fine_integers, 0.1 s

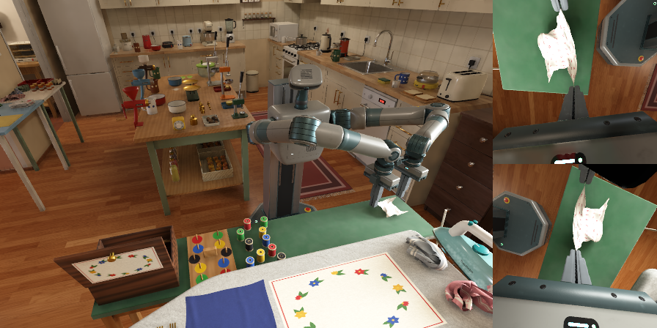R 541 132 858, 1 1 -100, 98 18 1, 2. L 510 302 842, -1 0 -100, -98 -18 1, 2. Base. Camera 1238 -615 1633, -81 22 -54, 28 96 -3
54129,13160,85760,-20137,-24063,-257,163,50951,30151,84161,24154,-20044,-79,174,0,0,0

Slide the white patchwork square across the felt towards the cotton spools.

54357,12302,87555,-20919,-23495,-81,0,51935,29879,86586,23647,-20624,-84,25,-1,-2,3
